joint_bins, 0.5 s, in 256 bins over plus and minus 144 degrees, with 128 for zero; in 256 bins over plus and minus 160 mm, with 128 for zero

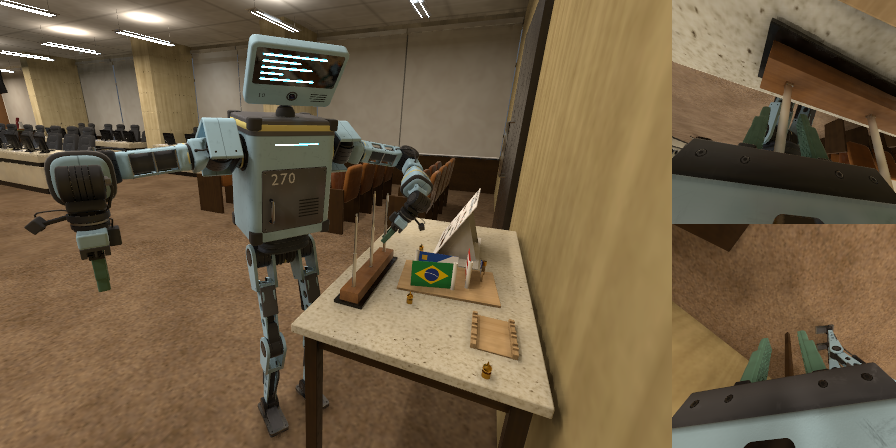R joints 35 85 -25 90 -95 92 90, 356 -599 238, 1 0 -100, -100 -4 -1, 38. L joints 63 80 -87 115 107 -76 -112, 215 343 108, -45 -38 -81, 66 -75 -1, 38. Torso joints 519. Base. Camera 1129 -534 568, -78 54 -31, 56 83 2

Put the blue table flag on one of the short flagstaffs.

128 128 128 128 128 128 128 88 129 128 129 126 129 126 127 88 128 128 128 128
